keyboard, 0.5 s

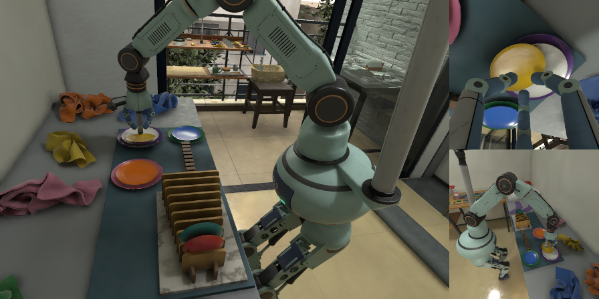R -253 469 850, -4 99 13, -30 -13 95, 24, tips 0 -20 147, 17 10 147, -18 10 147. Base. Camera 548, 5 53 85, 100 -9 0

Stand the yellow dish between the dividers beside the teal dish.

> d14 r7 s41 i20 j6
